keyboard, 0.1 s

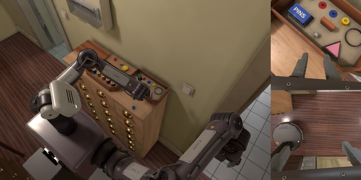R 317 808 212, 0 100 0, 80 0 -59, 110. L 14 1008 654, 4 88 48, 100 -1 -7, 33. Base. Camera 1087, -2 83 56, 100 2 0

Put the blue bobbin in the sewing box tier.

L> a13 f7 s16 q2
